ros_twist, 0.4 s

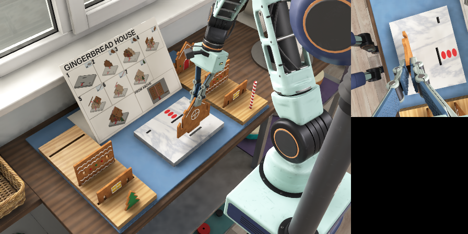R 428 -100 184, 0 32 -95, 100 0 0, 6. Base. Camera -178 627 1052, 49 -51 -71, -72 -70 0

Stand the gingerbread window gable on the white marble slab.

twist: {linear: {x: -0.010, y: -0.015, z: -0.025}, angular: {x: 0.00, y: 0.00, z: 0.00}}
gripper: {position: 0.000}
cmd_vel: {linear: {x: 0.000, y: 0.000}, angular: {z: 0.000}}
